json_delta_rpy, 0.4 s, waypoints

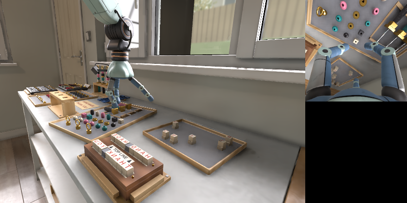R 509 98 848, -2 0 -100, 97 24 -2, 99, tips 0 -28 147, 28 16 147, -97 56 127. Base. Camera 183 -393 1003, 69 68 -25, 71 -70 2

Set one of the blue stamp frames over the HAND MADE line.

{"arm": {"position": {"x": 0.0, "y": 0.1, "z": 0.0}, "thumb": {"thumb_x": 0.0, "thumb_y": -0.7, "thumb_z": 0.3}, "index": {"index_x": 0.1, "index_y": 0.1, "index_z": -0.1}, "middle": {"middle_x": -0.3, "middle_y": -0.3, "middle_z": -0.6}}, "base": {"forward": 0.0, "left": 65.1, "turn_left": 0.0}}
